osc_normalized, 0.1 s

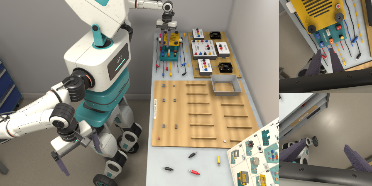R 219 -470 229, 0 0 -100, -40 -92 0, 128. L 193 540 125, 0 -18 -98, 100 4 0, 27. Base. Camera 640 -770 993, -33 64 -69, 91 41 -6

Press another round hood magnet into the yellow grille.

[0.000, 0.000, 0.000, 0.000, 0.000, 0.000, -1.00, 0.054, -0.143, -0.014, 0.008, 0.004, 0.010, 0.57, 0.000, 0.000, 0.000]
